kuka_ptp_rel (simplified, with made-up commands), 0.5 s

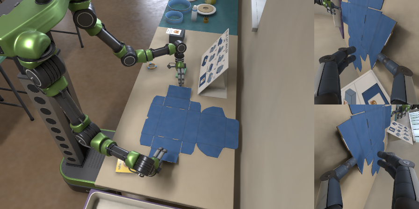R joints 23 15 87 21 -102 -90, 571 -259 71, 29 82 -49, 15 47 87, 48, tips 0 -32 145, 12 33 146, -12 33 146. L joints 26 26 70 20 -100 -101, 606 304 71, 18 -85 -50, -9 49 -87, 49, tips 0 33 145, 12 -33 147, -12 -33 147. Torso joints 582. Base. Camera 672 -911 1243, -12 64 -75, 99 17 -1

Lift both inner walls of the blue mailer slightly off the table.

R: PTP_REL {A1 -1.95, A2 -0.32, A3 3.90, A4 0.30, A5 -2.58, A6 3.22}
R: GRIP(44.2)
R: SET_thumb({thumb_x 0.0, thumb_y -2.4, thumb_z 0.6})
L: PTP_REL {A1 -1.57, A2 -1.13, A3 5.27, A4 0.46, A5 -3.27, A6 3.07}
L: GRIP(44.2)
L: SET_thumb({thumb_x 0.0, thumb_y 3.4, thumb_z -0.3})
